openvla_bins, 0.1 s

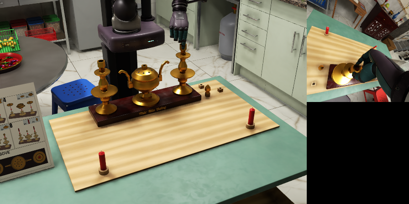R 125 -242 1500, 3 87 50, -6 50 -86, 15, tips 15 25 125, 16 65 125, 6 45 69, -10 42 62, -21 40 56. Base. Camera 809, -3 -86 -50

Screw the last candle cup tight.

128 128 128 128 128 128 53 127 127 128 129 129 128 128 128 128 128 128 128 128 128 128 128 128 128
